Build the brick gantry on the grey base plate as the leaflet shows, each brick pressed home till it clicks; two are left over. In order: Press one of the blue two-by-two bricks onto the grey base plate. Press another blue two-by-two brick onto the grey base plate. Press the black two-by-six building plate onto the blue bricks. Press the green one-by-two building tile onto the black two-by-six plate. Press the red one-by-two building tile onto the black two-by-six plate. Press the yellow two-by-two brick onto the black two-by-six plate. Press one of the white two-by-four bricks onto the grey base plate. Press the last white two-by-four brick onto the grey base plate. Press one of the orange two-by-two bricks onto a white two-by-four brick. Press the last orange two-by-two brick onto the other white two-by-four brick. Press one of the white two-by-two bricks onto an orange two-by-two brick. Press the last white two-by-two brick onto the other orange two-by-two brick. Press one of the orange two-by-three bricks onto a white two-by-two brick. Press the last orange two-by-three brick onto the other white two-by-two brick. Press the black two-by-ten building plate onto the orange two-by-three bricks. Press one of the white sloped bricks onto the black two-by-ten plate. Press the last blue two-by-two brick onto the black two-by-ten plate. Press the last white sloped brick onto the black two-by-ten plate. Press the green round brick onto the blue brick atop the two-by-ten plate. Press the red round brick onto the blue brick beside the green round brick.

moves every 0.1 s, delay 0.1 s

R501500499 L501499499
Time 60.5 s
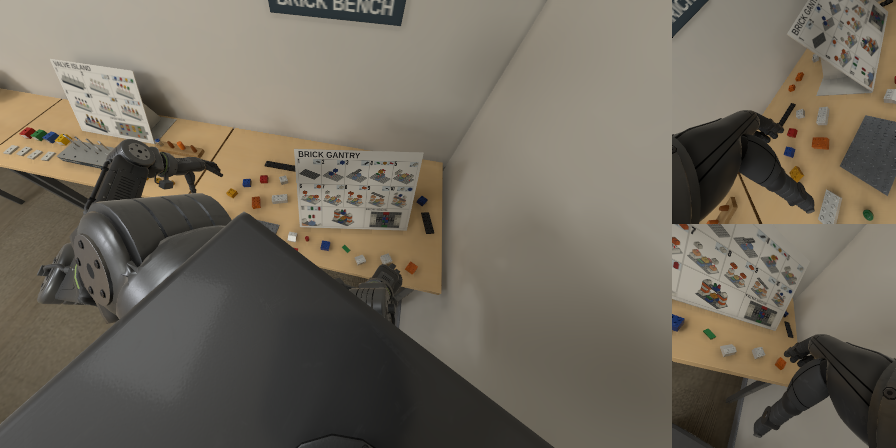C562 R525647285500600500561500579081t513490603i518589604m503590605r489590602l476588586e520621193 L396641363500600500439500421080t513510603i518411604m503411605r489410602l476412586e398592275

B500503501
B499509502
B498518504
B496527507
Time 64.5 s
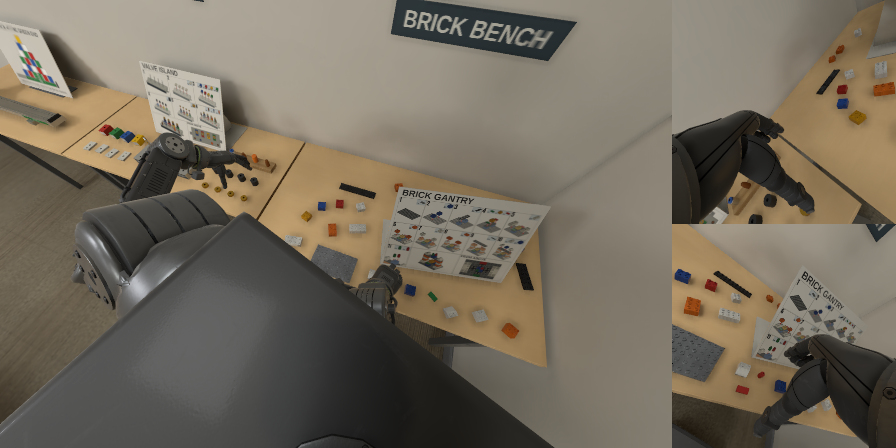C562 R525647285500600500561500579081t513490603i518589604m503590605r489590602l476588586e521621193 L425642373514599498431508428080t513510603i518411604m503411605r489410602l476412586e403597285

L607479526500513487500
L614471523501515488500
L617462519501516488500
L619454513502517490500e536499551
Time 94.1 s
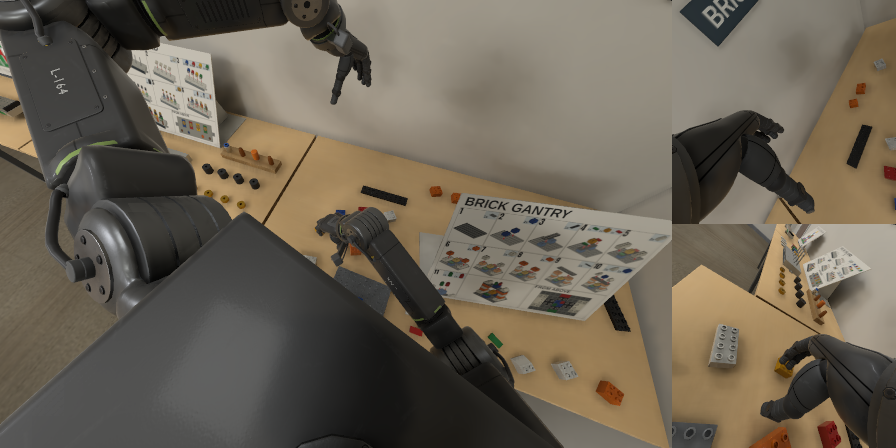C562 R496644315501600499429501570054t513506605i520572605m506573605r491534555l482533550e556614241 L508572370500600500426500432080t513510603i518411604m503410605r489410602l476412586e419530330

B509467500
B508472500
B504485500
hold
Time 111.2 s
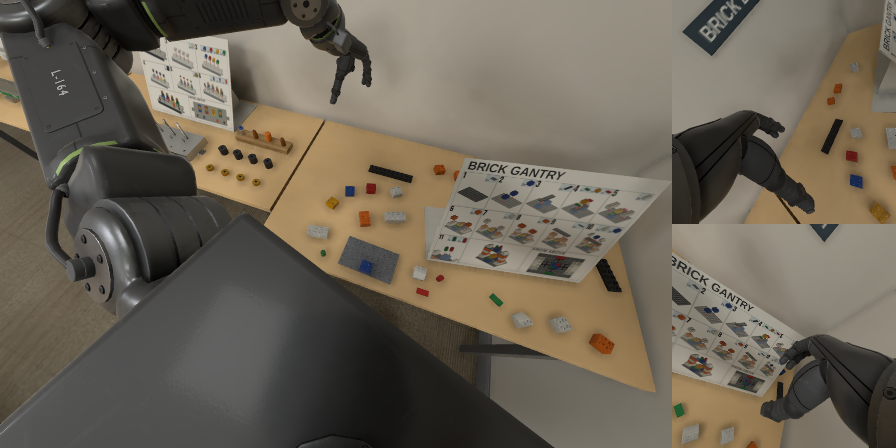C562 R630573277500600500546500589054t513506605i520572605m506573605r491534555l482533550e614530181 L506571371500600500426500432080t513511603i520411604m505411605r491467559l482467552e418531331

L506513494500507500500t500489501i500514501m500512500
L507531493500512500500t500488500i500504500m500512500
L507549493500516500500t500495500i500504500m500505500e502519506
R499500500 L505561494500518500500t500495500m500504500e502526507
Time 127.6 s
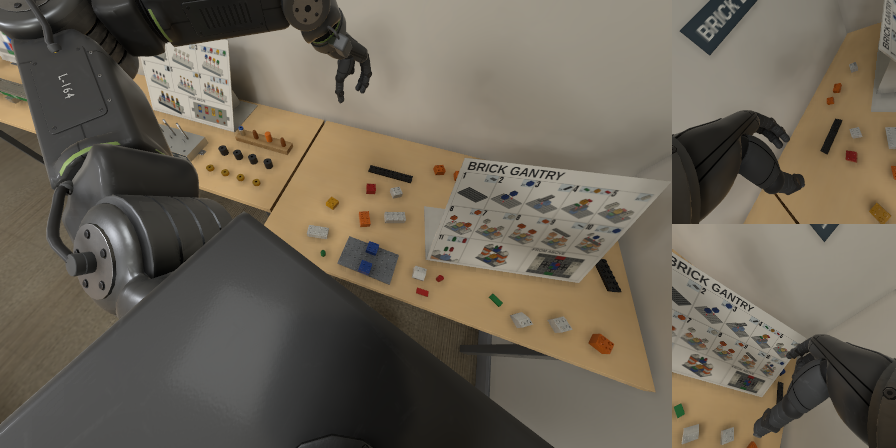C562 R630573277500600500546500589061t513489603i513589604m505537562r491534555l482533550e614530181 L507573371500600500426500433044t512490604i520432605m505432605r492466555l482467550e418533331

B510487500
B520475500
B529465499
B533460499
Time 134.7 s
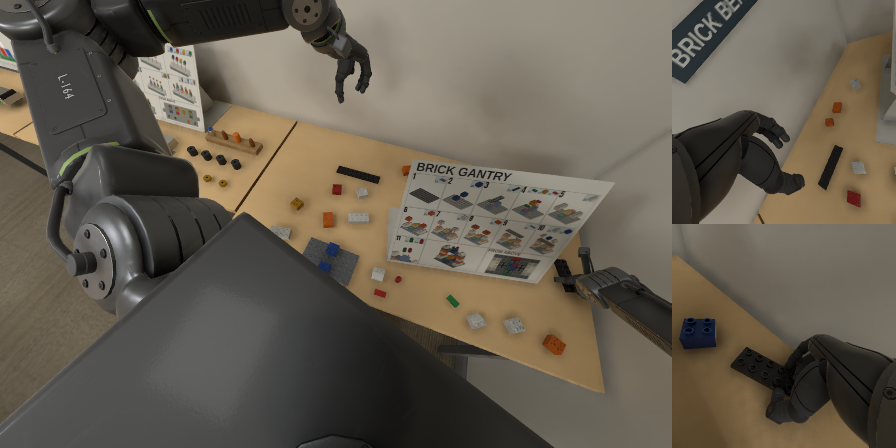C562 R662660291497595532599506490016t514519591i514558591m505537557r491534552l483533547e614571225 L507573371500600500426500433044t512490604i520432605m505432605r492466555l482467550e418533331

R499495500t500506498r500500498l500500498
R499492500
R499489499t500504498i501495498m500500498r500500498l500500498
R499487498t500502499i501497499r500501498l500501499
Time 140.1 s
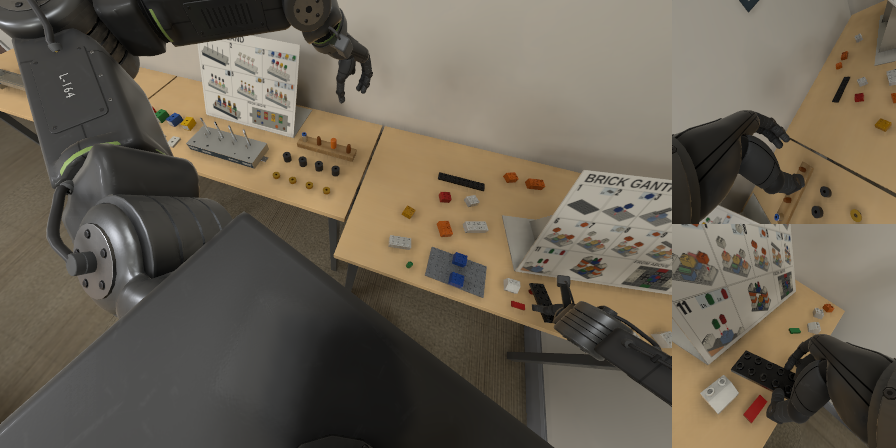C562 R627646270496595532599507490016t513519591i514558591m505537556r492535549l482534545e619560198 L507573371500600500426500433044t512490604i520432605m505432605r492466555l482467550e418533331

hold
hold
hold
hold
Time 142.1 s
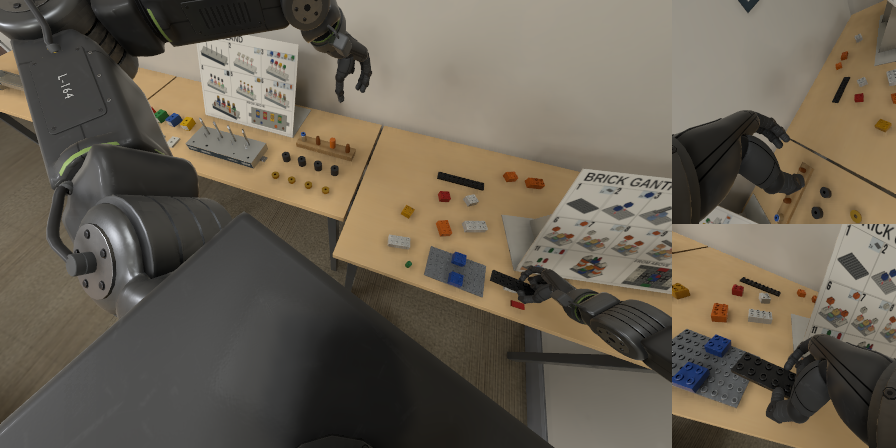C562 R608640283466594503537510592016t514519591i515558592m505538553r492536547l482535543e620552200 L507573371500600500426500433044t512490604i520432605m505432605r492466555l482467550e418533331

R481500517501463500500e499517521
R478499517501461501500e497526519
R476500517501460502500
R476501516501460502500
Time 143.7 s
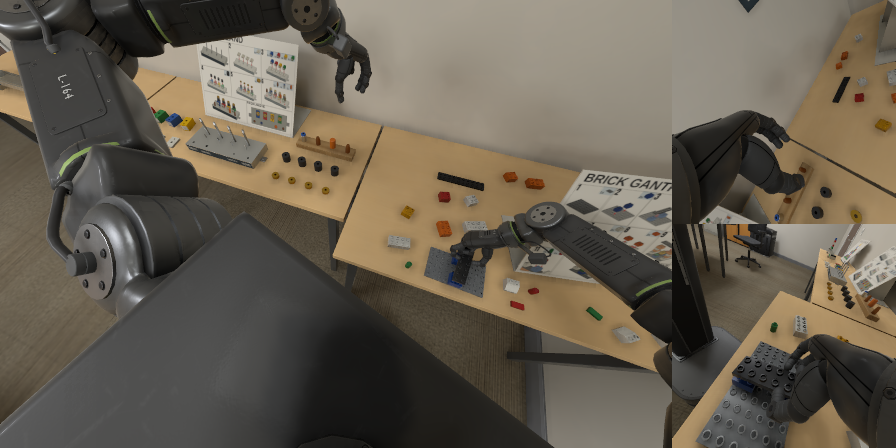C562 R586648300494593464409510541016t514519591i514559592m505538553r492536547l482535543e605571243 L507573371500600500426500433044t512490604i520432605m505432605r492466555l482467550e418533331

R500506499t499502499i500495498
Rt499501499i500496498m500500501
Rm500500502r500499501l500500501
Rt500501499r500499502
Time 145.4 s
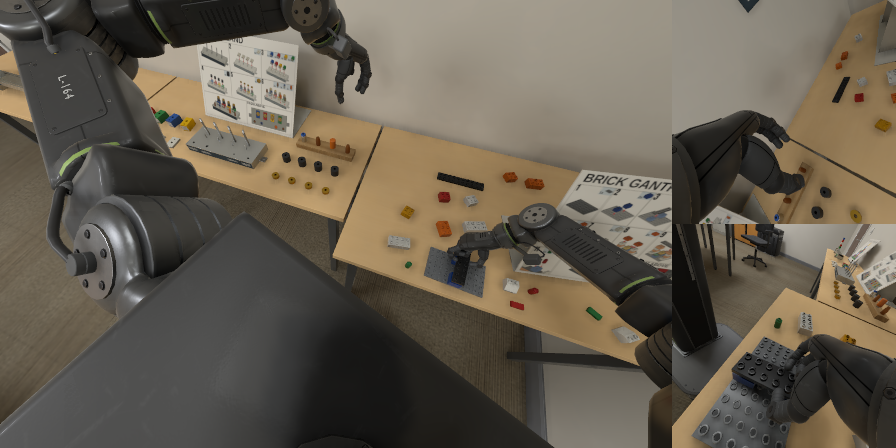C562 R586650300495593464409511541017t514519591i514558591m505538556r492535549l482534545e605573244 L507573371500600500426500433044t512490604i520432605m505432605r492466555l482467550e418533331

R500501499498498506500
R500502499496497512500
R500502499496497512500
Rt500502499l501500500
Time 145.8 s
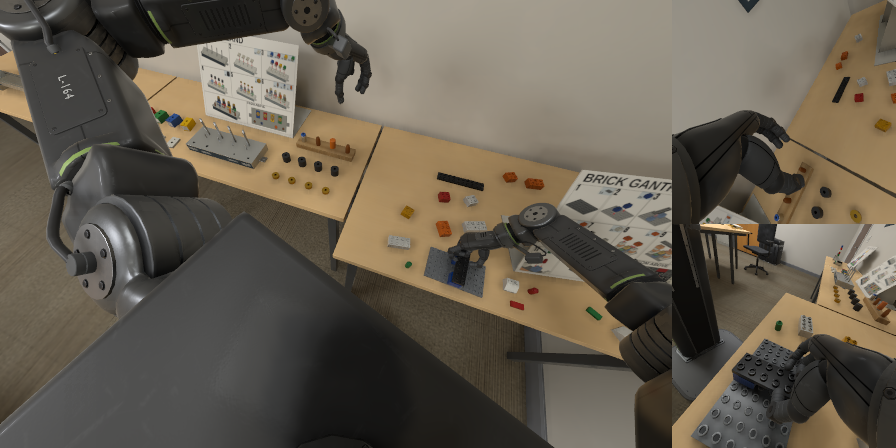C562 R586651300486591460408503538017t514519591i514558591m505538556r492535549l482534545e601576247 L507573371500600500426500433044t512490604i520432605m505432605r492466555l482467550e418533331

Ri501497499
hold
hold
hold
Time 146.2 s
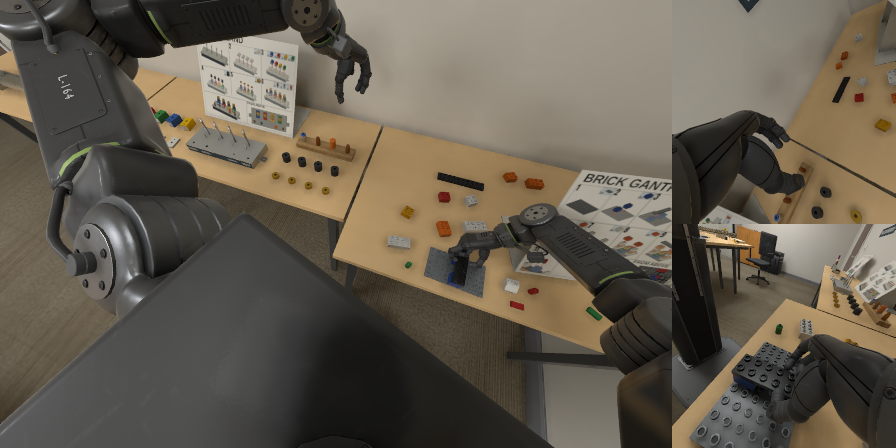C562 R586651300485590460407502538017t514519591i515558591m505538556r492535550l482534545e600577248 L507573371500600500426500433044t512490604i520432605m505432605r492466555l482467550e418533331

hold
R499501499499500500500
R499502499498500500500
R499502498
R500502497
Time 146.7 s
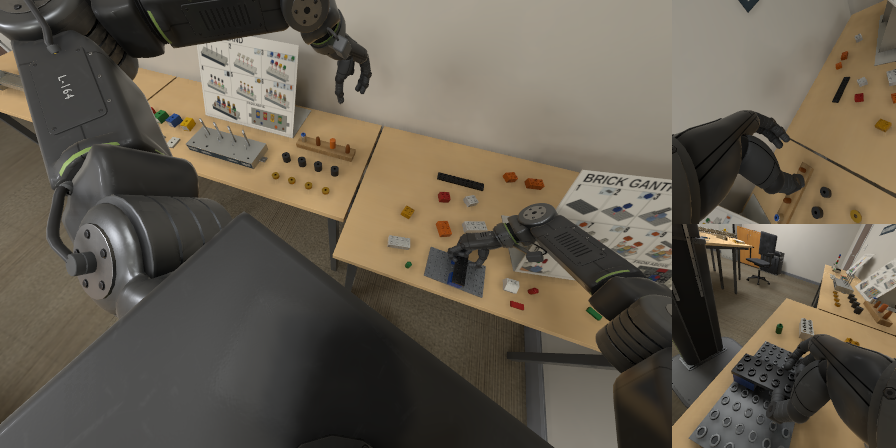C562 R585651300485590458407502538017t514519591i515558591m505538556r492535550l482534545e599577249 L507573371500600500426500433044t512490604i520432605m505432605r492466555l482467550e418533331

R499501497
R497501498
R497501500i500496499
R499501501t499503499i500495499
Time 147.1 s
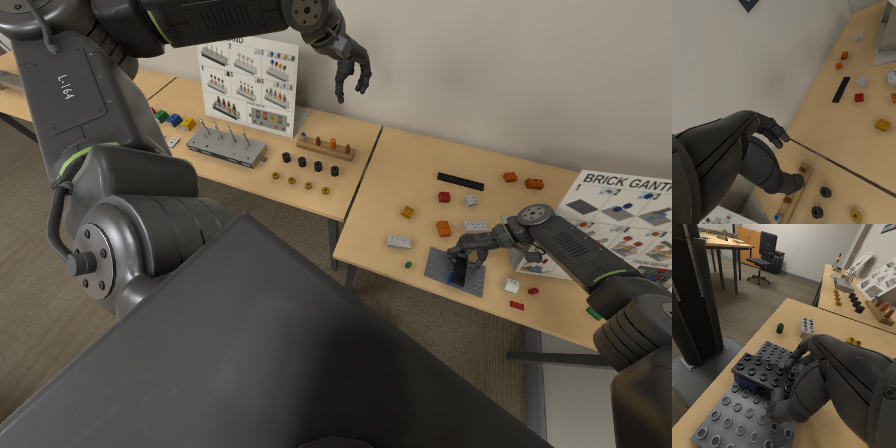C562 R585652300485590458407503538017t514519591i515558591m505538556r492535550l482534545e599578249 L507573371500600500426500433044t512490604i520432605m505432605r492466555l482467550e418533331

R501501501t499504498m500500499r500500499l500501499
R503501499t499505498i500494498m500500498r500501498
R502502498i501493498l500501498
R501502497t500506498m500500498
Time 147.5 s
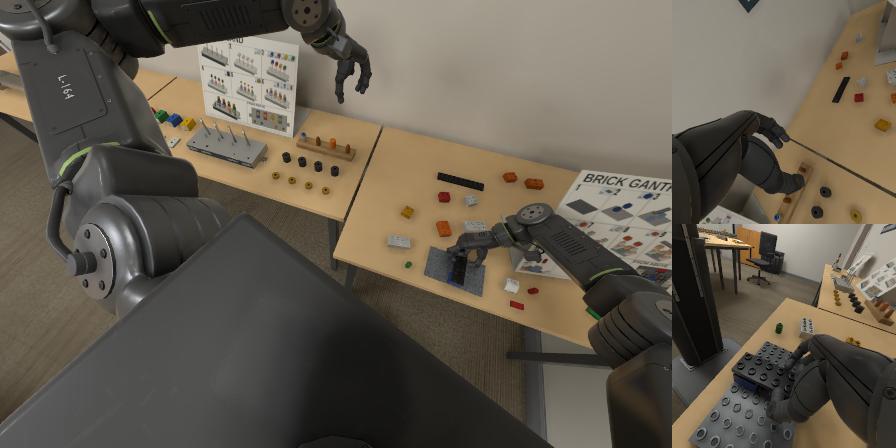C562 R586652300485590458407502538017t514519591i514558591m505538553r492536548l482535543e598578249 L507573371500600500426500433044t512490604i520432605m505432605r492466555l482467550e418533331

R500503497
Rr499500499
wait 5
R500501497
R500499497
R500497497
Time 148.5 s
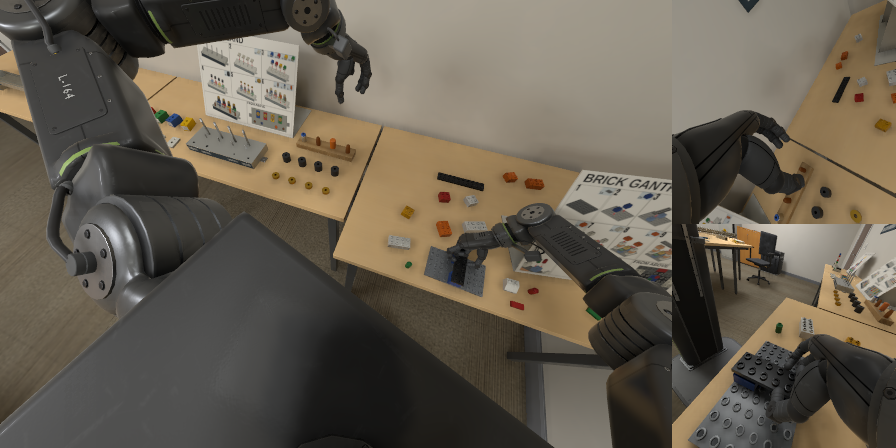C562 R585652300485590458407503538017t514519591i515558591m505538553r491536547l482535543e598578249 L507573371500600500426500433044t512490604i520432605m505432605r492466555l482467550e418533331

R500496497
R500496498t499505498i501494498
Rt499502499i500496499
Ri500497499m500500501r500500501l500500501
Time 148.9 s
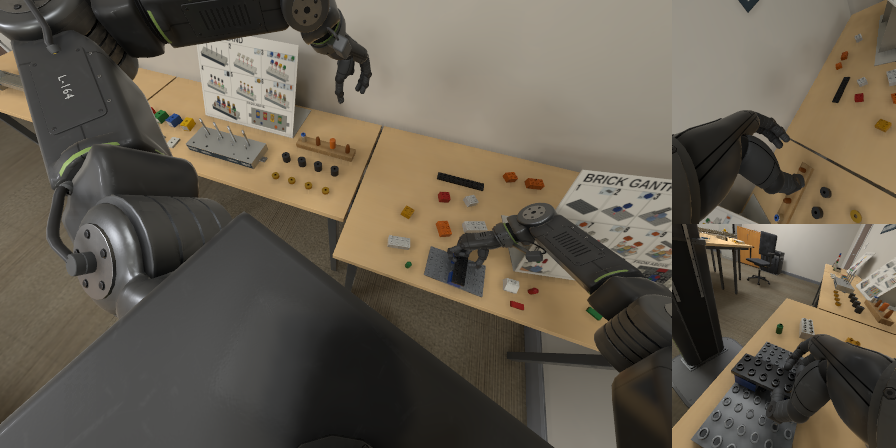C562 R585651300486590458407503538017t513519591i515558591m505538553r491536547l482535543e599577248 L507573371500600500426500433044t512490604i520432605m505432605r492466555l482467550e418533331

Rm500500502r500499502
Rm500500503l500499502
hold
hold
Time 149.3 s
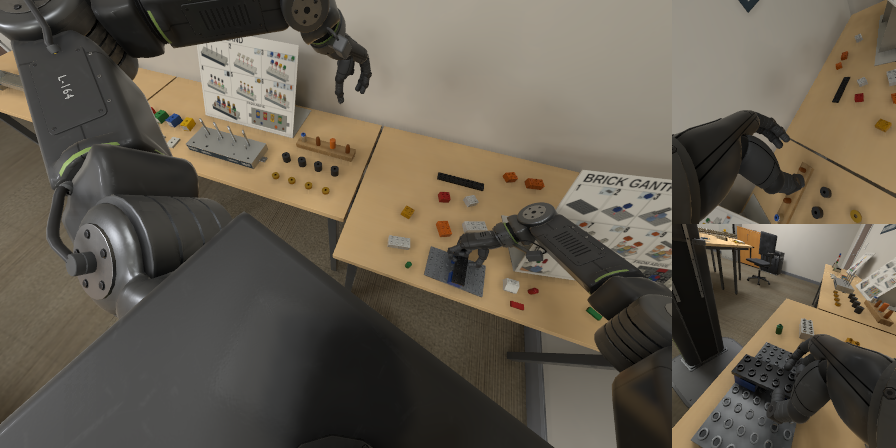C562 R585651300485590458407503538017t513519591i514558592m505538555r491535549l481534545e599577248 L507573371500600500426500433044t512490604i520432605m505432605r492466555l482467550e418533331

R498501497497501504500e491493515
R501500500496503505500e485488524
R504498502
hold
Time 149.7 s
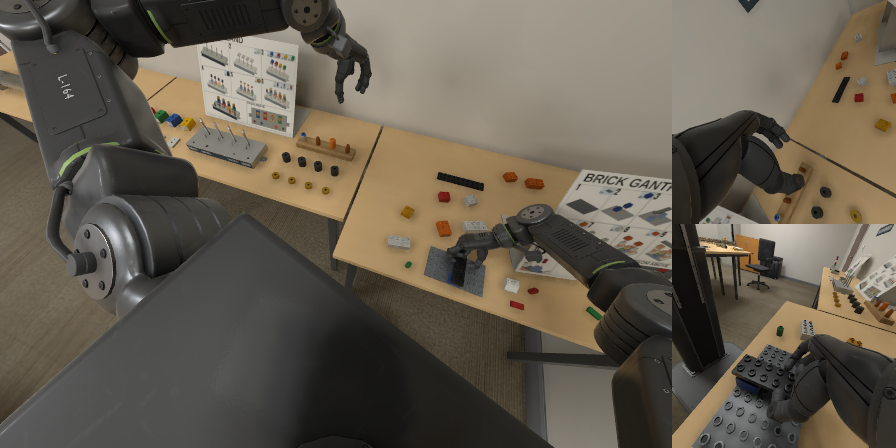C562 R585651300481587455408500540017t513519591i514558592m505538556r491535549l481534545e596574253 L507573371500600500426500433044t512490604i520432605m505432605r492466555l482467550e418533331

R502498501500501500500
hold
R500499498
hold
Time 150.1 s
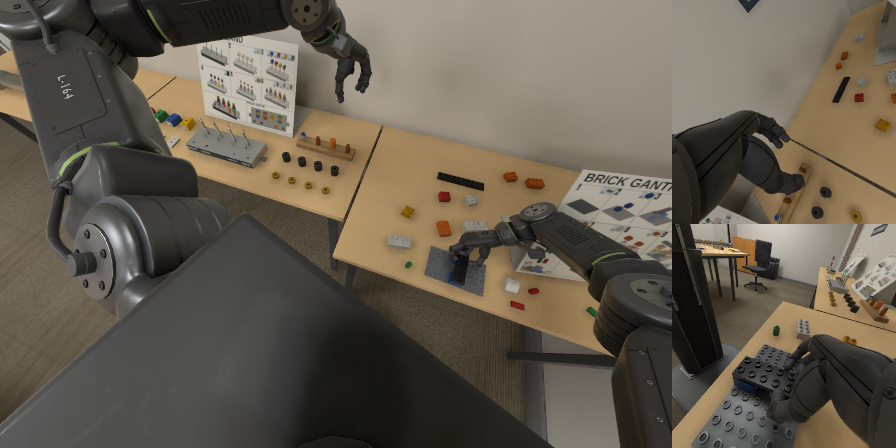C562 R586650300480587455408500540017t513519591i514558592m505538556r491535549l481534545e595574254 L507573371500600500426500433044t512490604i520432605m505432605r492466555l482467550e418533331

hold
hold
R498500497499500500500e495498508
R498501497498499499500e491496511
R499501497e491496511
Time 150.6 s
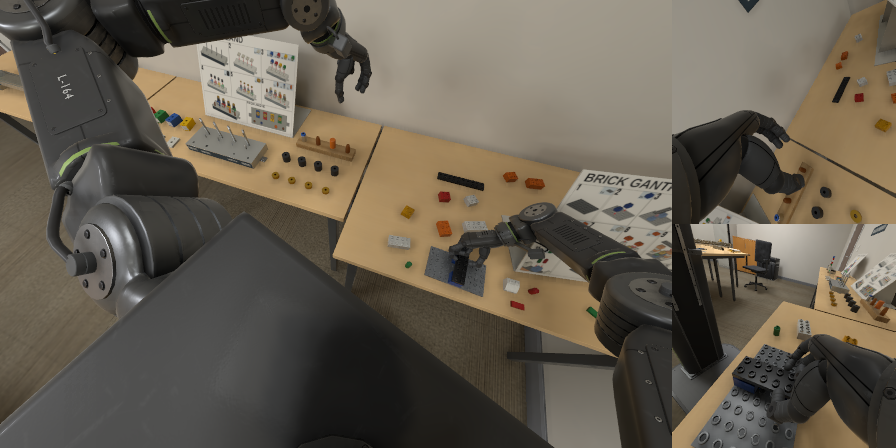C562 R585651300481587454408501540017t513519591i514558592m505538556r491535549l481534545e595573256 L507573371500600500426500433044t512490604i520432605m505432605r492466555l482467550e418533331

R501501497
R499501498
R498501498
hold
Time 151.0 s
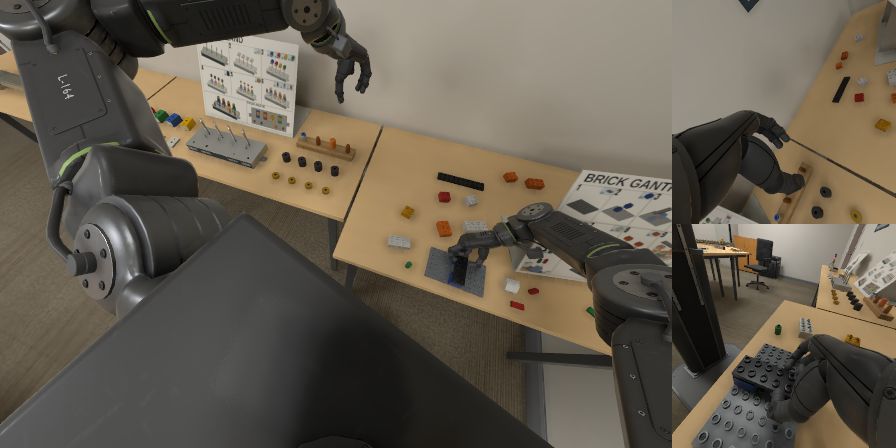C562 R585651300482587454408502539017t513519591i514558591m505538556r491535549l481534545e594572257 L507573371500600500426500433044t512490604i520432605m505432605r492466555l482467550e418533331

hold
Ri501496498l501500500
Rt500503499i501495498m500500499
Ri501494498r500501499l501501499
Rt500501499i500496499
Rt500502499
Rt500503498i501495498
Rt500502499i500497499
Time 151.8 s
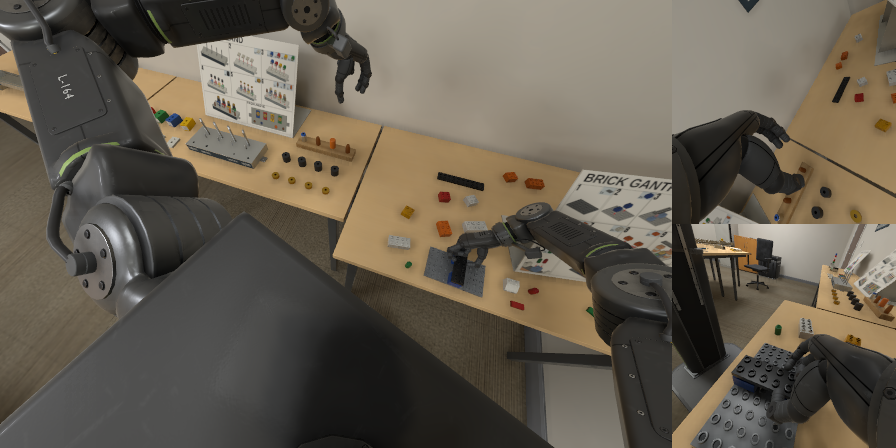C562 R585652300482587454408502539018t513518591i514559591m505538555r491536548l482535544e593572257 L507573371500600500426500433044t512490604i520432605m505432605r492466555l482467550e418533331

Rt500500501i501500500
Rt500499500i500501500
Rt500498500i500502500
Rt499497500i499503500
Rt499496500i499505500m500500501r500499501l500499501
Rt499493500i499508500m500499504r500499504l500499503
Ri499507500m500500505r500500503
Rm500500505r500500503l500500503
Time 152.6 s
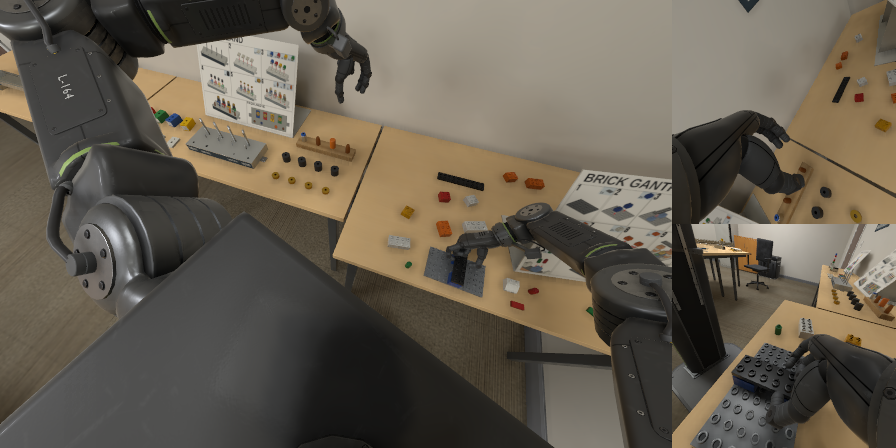C562 R585652300482587454408502539028t512512591i513567591m505537558r491535551l482534546e593572257 L507573371500600500426500433044t512490604i520432605m505432605r492466555l482467550e418533331

Rm500500504
Rr500500502
Rl500500501
R500498498501500500500r500500502
R500497498503500499500
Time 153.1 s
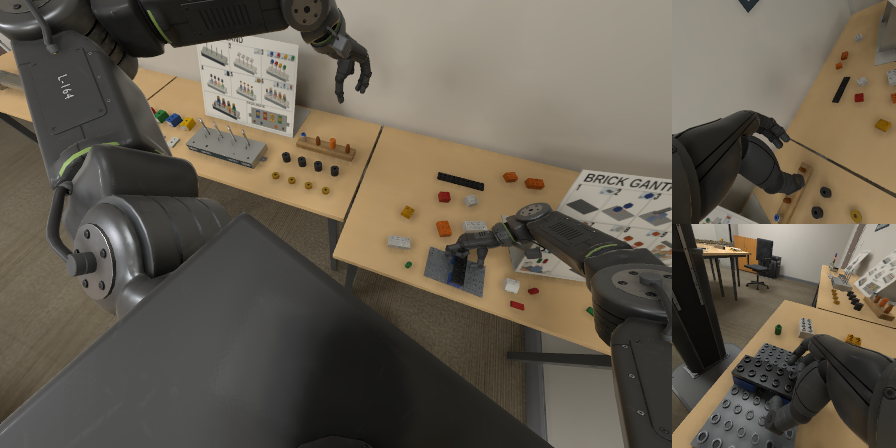C562 R585651300482587454408502539030t512510591i513568591m505537562r491535554l481534548e594572257 L507573371500600500426500433044t512490604i520432605m505432605r492466555l482467550e418533331

R500494498507500497500
R500491498512500495500r500499501l501500501e527478479
R499487498516500494500e532474472
R499484498519500493500e533476467
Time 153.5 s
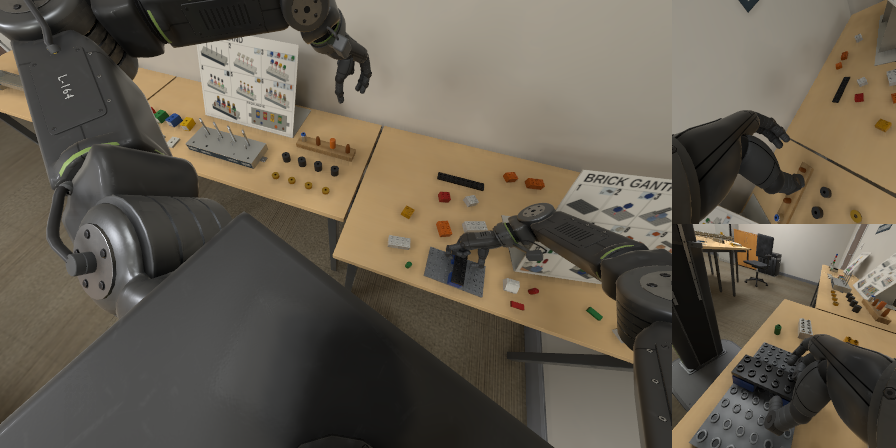C562 R585650300486592463408502540030t512510591i513568591m505537562r491534555l482534549e601566252 L507573371500600500426500433044t512490604i520432605m505432605r492466555l482467550e418533331

R499485498517500494500l500499500e526481470
R499490499512500496500l500499500e515489481
hold
Rl500500501
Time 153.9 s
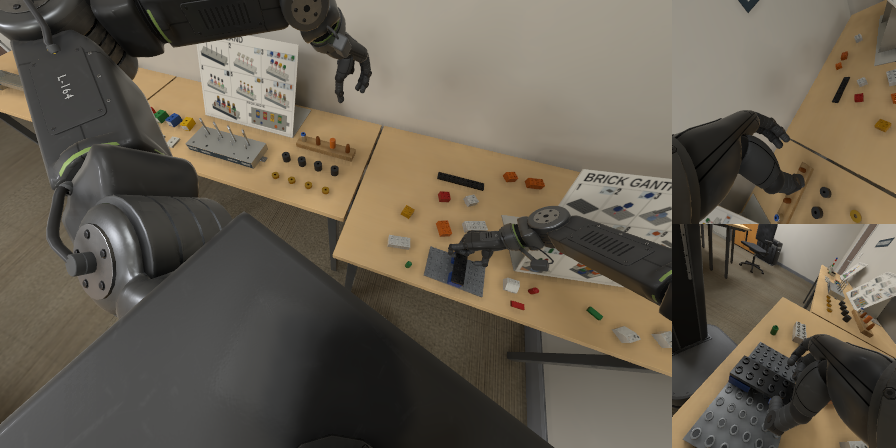C562 R585646301491597477408501540030t512510591i513568591m505537562r491534555l482533549e608560244 L507573371500600500426500433044t512490604i520432605m505432605r492466555l482467550e418533331

R500499499
hold
R500499498t501503500i500497500
R499500497501500500500t501506499i500495500
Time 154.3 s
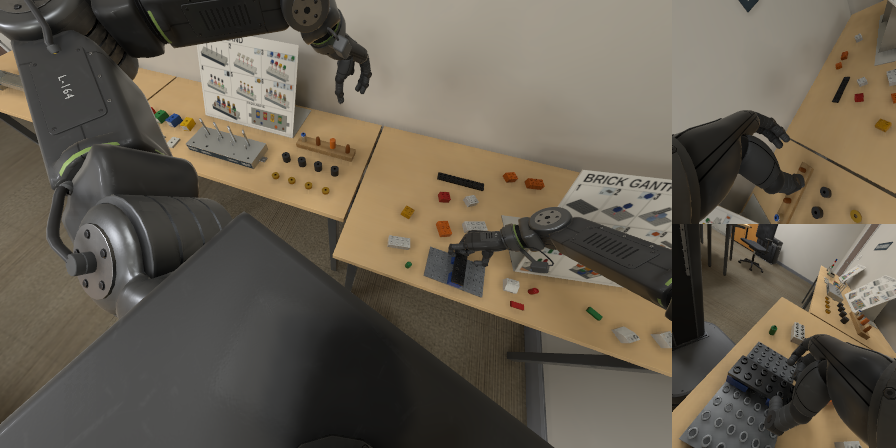C562 R585646301491597478408501540029t512511591i513568591m505537562r491534555l482533550e608560244 L507573371500600500426500433044t512490604i520432605m505432605r492466555l482467550e418533331

R498500496503500499500
R498500496504500499500t501504500i501495500e505503491
R498500496504500498500i501495500e506505488
R498501496504500499500t500501500i500495500
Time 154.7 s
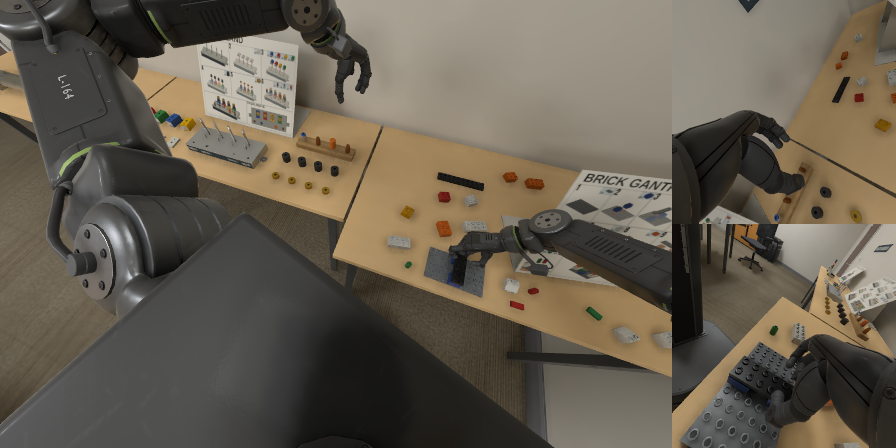C562 R585646300493598482408501540020t514516591i514561591m505537562r491534555l482533550e609560241 L507573371500600500426500433044t512490604i520432605m505432605r492466555l482467550e418533331

R498501496504500499500t499497500i500495500
R498501495505500499500i500495500
R498501495505500498500i501495500e504504491
R498501495504500498500t500498500i500495500e504505489
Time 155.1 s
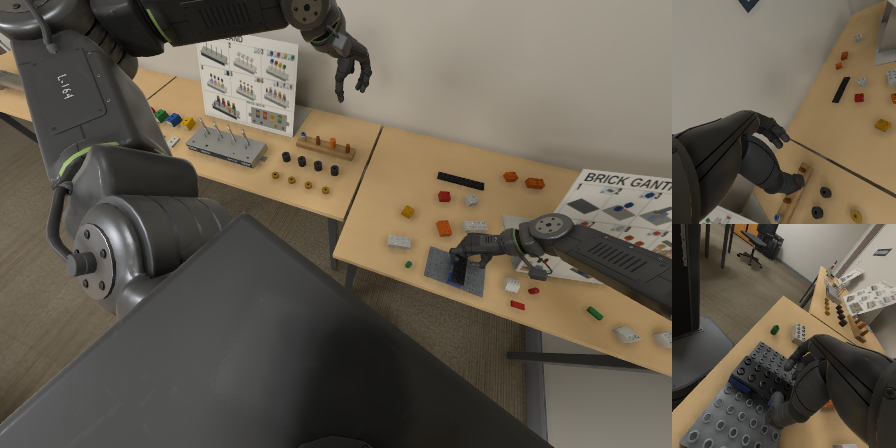C562 R584647299494599487408500540020t513513591i515555592m505537562r491534555l482533550e611561238 L507573371500600500426500433044t512490604i520432605m505432605r492466555l482467550e418533331

R498500496504500498500i501495500e504506488
R498501496504500498500i500495500
R498500496505500498500i500495500
R497501496505500499500i500495500
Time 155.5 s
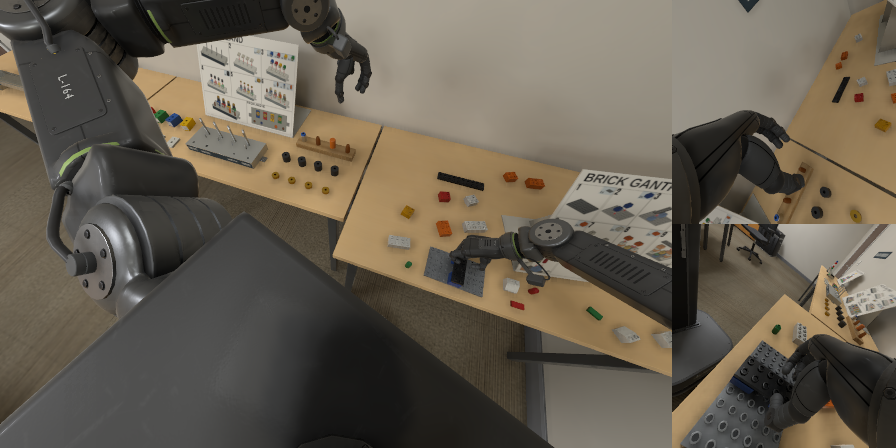C562 R583647298497600491408500540018t513513591i515549592m505537562r491534555l482533550e612562235 L507573371500600500426500433044t512490604i520432605m505432605r492466555l482467550e418533331

R498501496505500499500i501495500
R498501496504500499500i501495500
R498501496504500498500i501495500
R498500495504500498500t500504499i500498498l501500499
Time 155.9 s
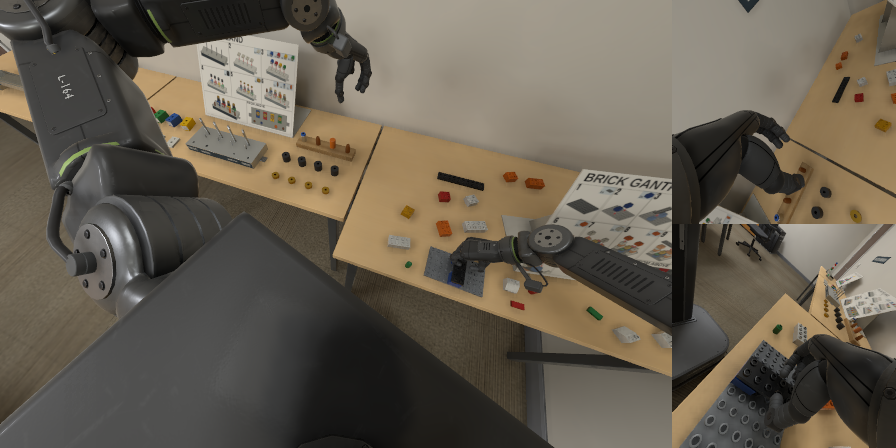C562 R583648297498600496408500540015t513513591i516544592m505537562r491534555l482533550e613562232 L507573371500600500426500433044t512490604i520432605m505432605r492466555l482467550e418533331

R498501496504500498500t500502500i500498499l501500500
R498504496503500499500t501504500
R499507498t501504501
R499508498t501505500
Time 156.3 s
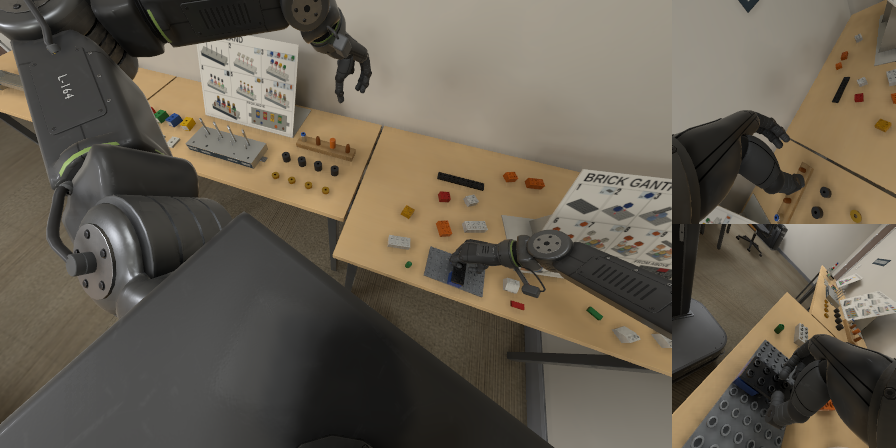C562 R582649297500600499408500540010t514517591i516543591m505537562r491534555l482533550e614562231 L507573371500600500426500433044t512490604i520432605m505432605r492466555l482467550e418533331

R500508499t501505500
R500509499t501505499
R500512499t501505500
R500516498t500504501
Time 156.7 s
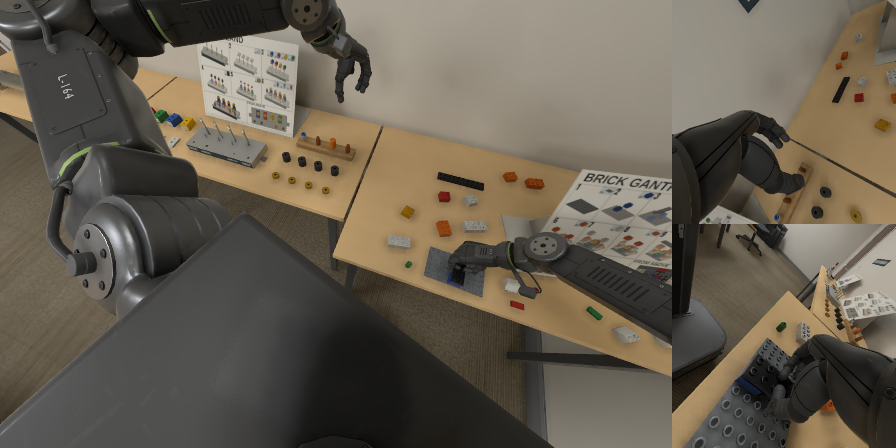C562 R583651297500600500408500540003t515524589i516542590m505537562r491534555l482533550e614564231 L507573371500600500426500433044t512490604i520432605m505432605r492466555l482467550e418533331

R500518498t500504502
R501516498t500503502
R501513497t500503502
R501505497
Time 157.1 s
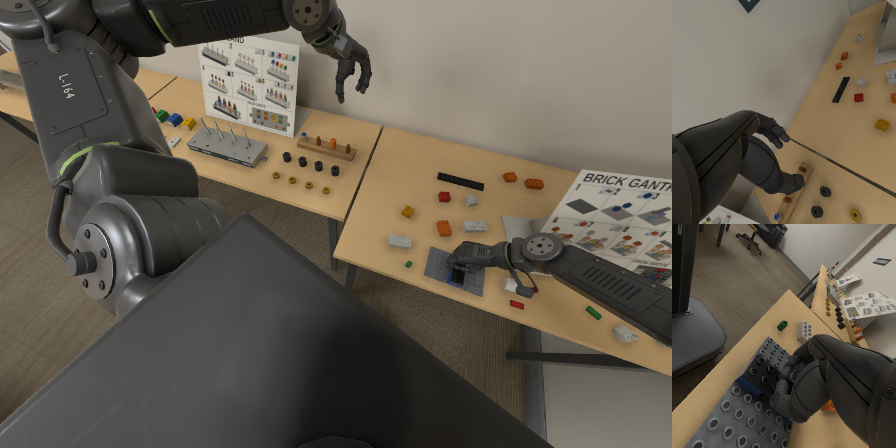C562 R583652298500600500408500540000t514529587i517540587m505537562r491534555l482533550e614565232 L507573371500600500426500433044t512490604i520432605m505432605r492466555l482467550e419533332

R502495497t500502503
R501485497t500502503i499505504
R501476497t500503502
R499477498t500505501
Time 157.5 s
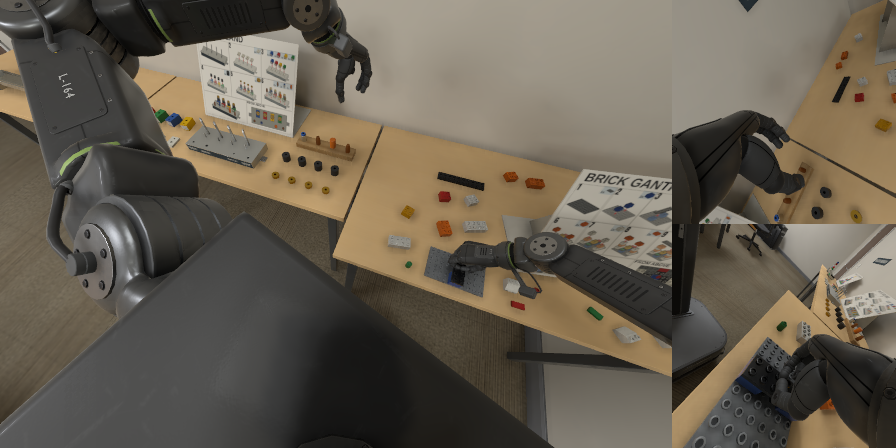C562 R582647297500600499408500540000t514532590i516545591m505537562r491534555l482533550e614563229 L507573371500600500426500433044t512490604i520432605m505432605r492466555l482467550e418533331

Rt500505500
Rt500501500i500499500
Rt501504498i501495498m500500499r500500499l500500499
Rt501507495i501491495m500500497r500500497l500500498
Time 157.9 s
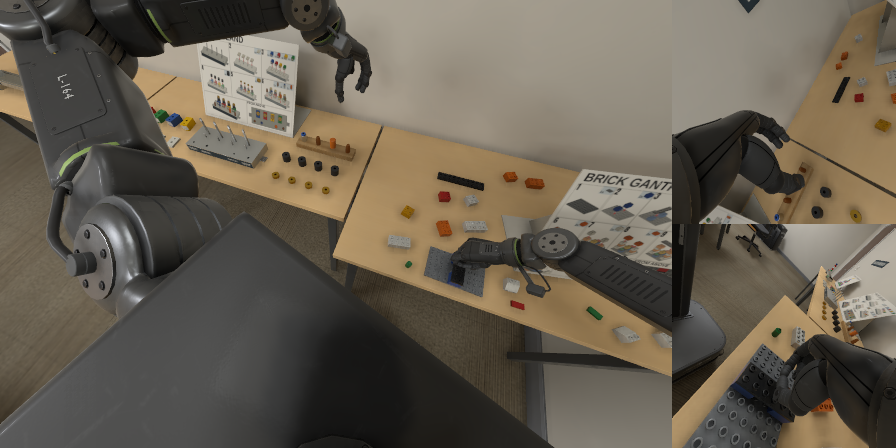C562 R583645297500600499408500540000t514535590i516545591m505537562r491534555l482533550e615561229 L507573371500600500426500433044t512490604i520432605m505432605r492466555l482467550e418533331

Rt502509494i502490494
Rt501504498i499495498m500500497l501500498
Rt501501499i497500500m500500497r500500498l501500498
R503496498500502500500t501499500i500501500m500500498l500500499
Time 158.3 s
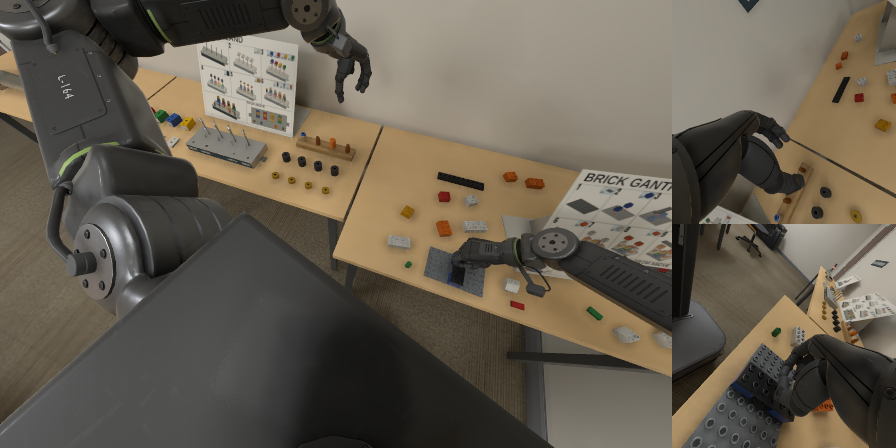C562 R582645297500600499408500540000t514535590i516543591m505537558r492534552l483533547e615561229 L507573371500600500426500433044t512490604i520432605m505432605r492466555l482467550e418533331

R508490496500507500500t500493501i499508501m500500501r500500501l500500501e504490493
R519486493499515500500t499487501i498514501m500501503e507486484
R532486488499523500500t500486500i498515500m500500505r500499502l500500502e509484475
R543488484498530501500t500490500r500500502e510486467
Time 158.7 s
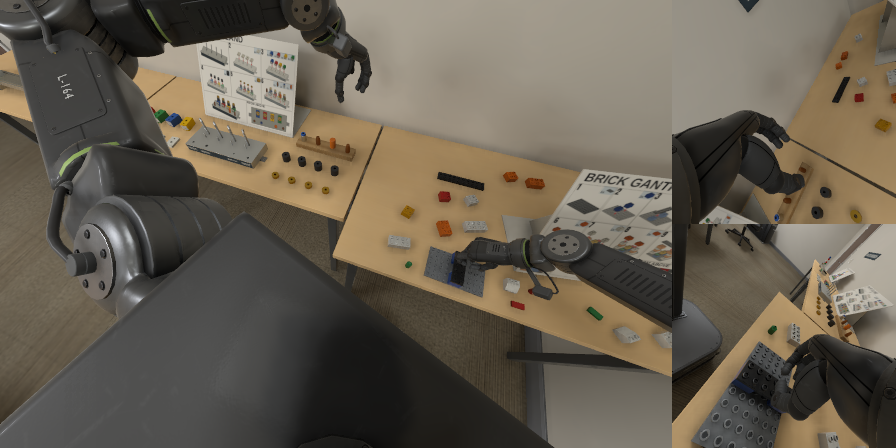C562 R589641294500600498417500555013t514522591i515557592m505537561r492533554l482533549e617557224 L507573371500600500426500433044t512490604i520432605m505432605r492466555l482467550e418533331

R550491481498534501500i499504500l500500501e509487464
R553494481498536501500l500500501e507492463
R554496481498537501500r500500501e505494465
R554498480498537502500
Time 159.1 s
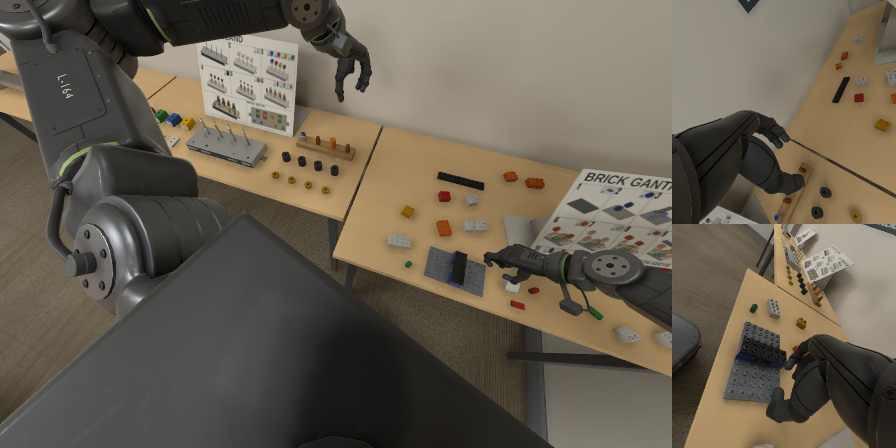C562 R606639289497600497445501584016t514519591i514559592m505537562r492534555l482533550e619553212 L507573371500600500426500433044t512490604i520432605m505432605r492466555l482467550e418533331

R554499480498537502500
R555499480498537502500e501500475
R555500481498536501500e500501478
R554501481499536501500e499501479
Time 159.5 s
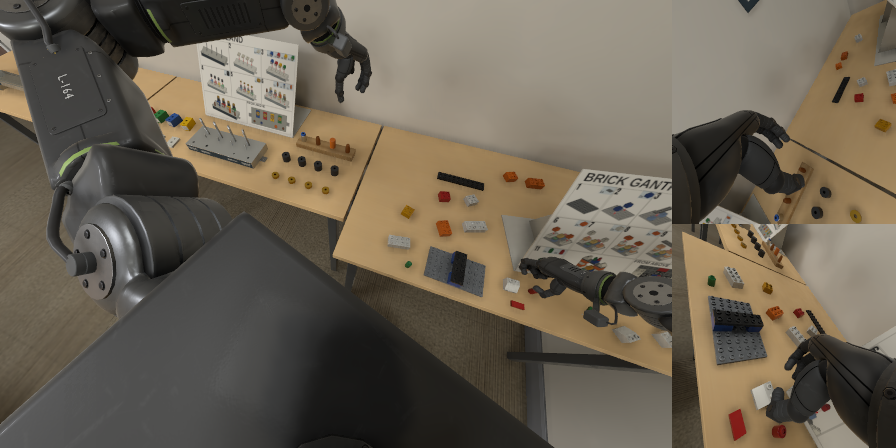C562 R622639283493600496479502598016t514519591i514559592m505537562r492534555l482533550e620553203 L507573371500600500426500433044t512490604i520432605m505432605r492466555l482467550e418533331

R554503480499536502500e499502484
R554504480500537502500e499503487
R554505480500537502500e499506490
R553506480500537502500e500506496
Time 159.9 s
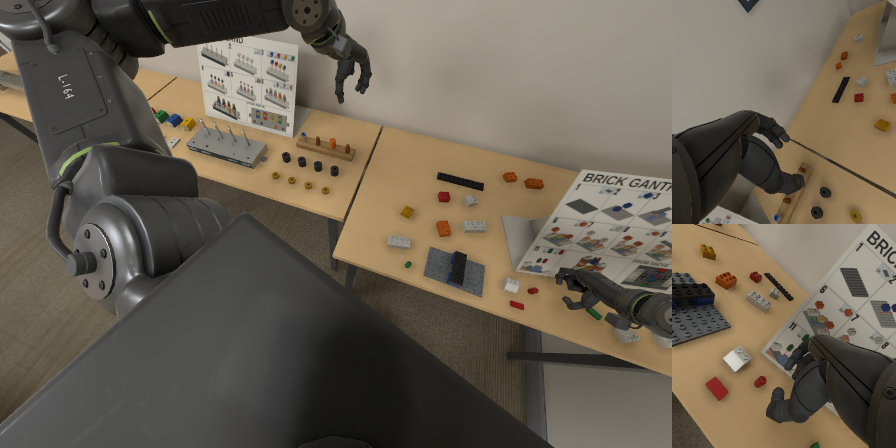C562 R642641277489599499525503597016t514519591i514559592m505537562r492534555l482533550e619554198 L507573371500600500426500433044t512490604i520432605m505432605r492466555l482467550e418533331

R553508480500537502500e499507498
R553511480500537502500e500508505
R552514481500537501500e500512509
R547518483500534501500
